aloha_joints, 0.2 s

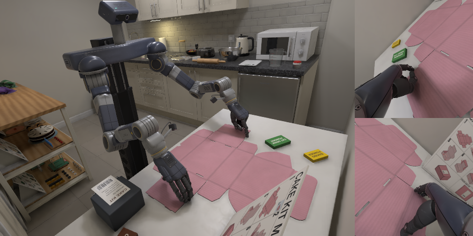R joints 23 46 -17 72 16 -85 -3, 620 -296 20, -10 0 -99, 99 -1 -10, 96, tips 15 -12 123, 21 106 124, 4 109 125, -13 107 122, -28 104 102. L joints 28 52 -53 75 32 -75 16, 623 169 12, -6 1 -100, -99 15 6, 0, tips 33 -78 95, 29 -112 121, 5 -41 64, -10 -38 58, -22 -37 54. Torso joints 552. Base. Camera 999 -652 546, -61 65 -45, 76 64 -11
[0.494, 0.913, -0.919, 1.311, 0.557, -1.315, 0.288, 0.00, 0.033, -0.078, 0.095, 0.029, -0.112, 0.121, 0.005, -0.041, 0.064, -0.010, -0.038, 0.058, -0.022, -0.037, 0.054, 0.399, 0.799, -0.303, 1.261, 0.273, -1.477, -0.059, 1.00, 0.015, -0.012, 0.123, 0.021, 0.106, 0.124, 0.004, 0.109, 0.125, -0.013, 0.107, 0.122, -0.028, 0.104, 0.102, 0.552, 0.000, 0.000, 0.000]

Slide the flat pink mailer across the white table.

[0.557, 0.867, -0.960, 1.435, 0.552, -1.374, 0.304, 0.00, 0.032, -0.079, 0.095, 0.029, -0.109, 0.122, 0.005, -0.041, 0.064, -0.010, -0.038, 0.058, -0.022, -0.038, 0.055, 0.435, 0.715, -0.307, 1.405, 0.262, -1.556, -0.057, 1.00, 0.015, -0.012, 0.123, 0.021, 0.106, 0.124, 0.004, 0.104, 0.126, -0.013, 0.107, 0.122, -0.028, 0.104, 0.102, 0.552, 0.000, 0.000, 0.000]
